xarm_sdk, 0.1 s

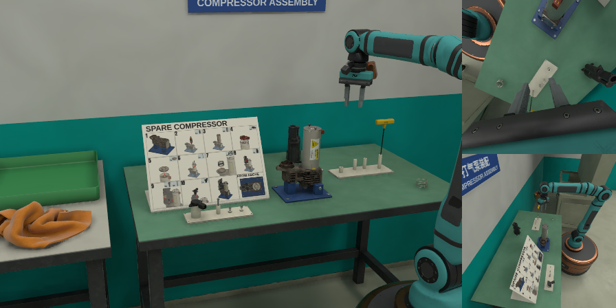R 542 -1 1051, 1 1 -100, 81 59 1, 39. Camera -814 1163 1444, 85 -42 -32, -44 -90 0
arm.set_servo_cartesian([541.9, -1.3, 1050.6, 179.4, -0.2, 125.9])
arm.set_gripper_position(304)

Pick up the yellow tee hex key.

arm.set_servo_cartesian([556.1, -72.0, 1045.5, 179.9, 0.3, 109.9])
